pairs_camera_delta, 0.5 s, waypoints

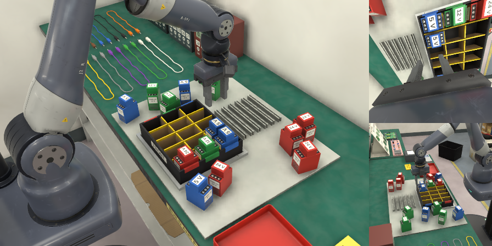R 88 -70 1002, 7 75 66, -81 42 -40, 43. Base. Camera 756, -7 -76 -65

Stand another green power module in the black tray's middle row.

position x=+10 y=-113 z=+158 rotation rx=-1.4 ry=-13.6 rz=-12.4 | base forward=+0 left=+0 turn_left=+0.0
